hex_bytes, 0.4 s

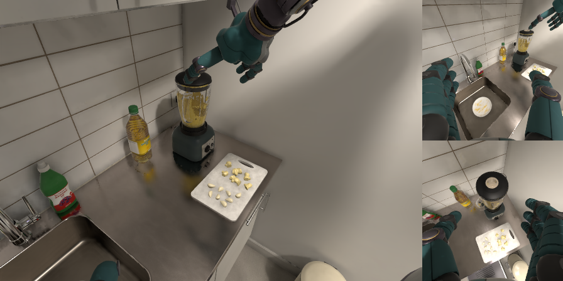R 36 284 713, -36 74 57, 85 1 52, 175, tips 0 -103 232, 37 99 235, 0 100 234, -37 100 235. L -229 300 72, -25 25 94, 97 6 24, 202, tips 0 120 232, 37 -117 234, 0 -117 234, -37 -117 234. Camera 740, 3 63 78, 100 -5 0

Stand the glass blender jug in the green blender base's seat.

done
